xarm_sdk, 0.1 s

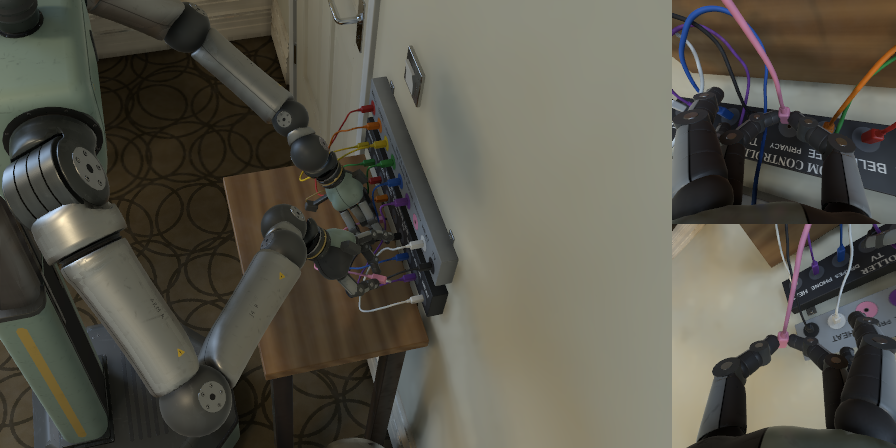R 551 -229 260, 69 -13 -71, 37 91 19, 7, tips 0 -14 144, 23 77 145, 0 11 146, -23 77 146. L 627 3 105, 56 -25 -79, 21 96 -16, 7, tips 0 13 144, 23 -74 146, 0 -11 146, -23 -74 146. Base. Camera 241 -971 1551, 17 55 -82, 97 -24 4
right.set_servo_cartesian([550.5, -228.9, 259.9, 165.0, 42.6, 147.9])
right.set_gripper_position(49)
right.move_thumb(0.0, -14.2, 144.2)
right.move_index(23.0, 77.4, 144.8)
right.move_middle(0.0, 10.8, 145.7)
right.move_ring(-23.0, 77.0, 145.6)
left.set_servo_cartesian([627.0, 2.7, 104.9, -168.3, 36.4, 175.0])
left.set_gripper_position(48)
left.move_thumb(0.0, 13.5, 143.8)
left.move_index(23.0, -74.0, 146.4)
left.move_middle(0.0, -11.3, 145.6)
left.move_ring(-23.0, -74.0, 146.4)
base.move(0.0, 0.0, 0.0)

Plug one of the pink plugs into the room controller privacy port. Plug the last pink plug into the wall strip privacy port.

right.set_servo_cartesian([550.7, -229.0, 259.7, 165.0, 42.6, 147.9])
right.set_gripper_position(0)
right.move_thumb(0.0, 0.6, 137.8)
right.move_index(23.0, 77.6, 144.7)
right.move_middle(0.0, -10.4, 135.3)
right.move_ring(-23.0, 76.3, 145.5)
left.set_servo_cartesian([627.0, 2.6, 105.1, -168.3, 36.4, 175.0])
left.set_gripper_position(0)
left.move_thumb(0.0, -0.5, 137.3)
left.move_index(23.0, -75.9, 145.9)
left.move_middle(0.0, 10.7, 134.4)
left.move_ring(-23.0, -75.9, 146.0)
base.move(0.1, 0.0, 0.0)
